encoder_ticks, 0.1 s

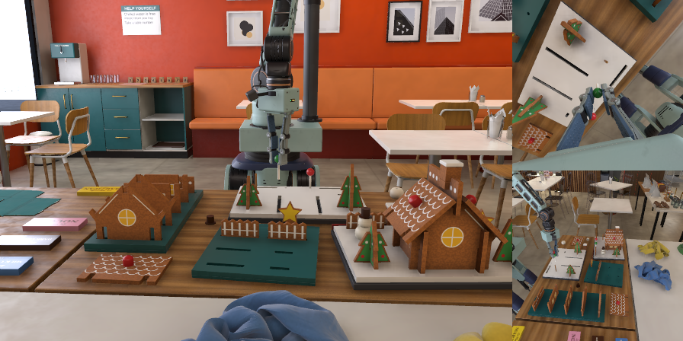R joints -48 13 -48 132 15 40 31, 367 25 125, 0 0 -100, -66 -75 0, 19. Torso joints 351. Base. Camera 1571 31 382, -97 -5 -24, -5 100 -1
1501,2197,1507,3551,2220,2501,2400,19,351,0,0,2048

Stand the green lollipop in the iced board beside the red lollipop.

1453,2170,1503,3620,2208,2454,2487,0,351,0,0,2048
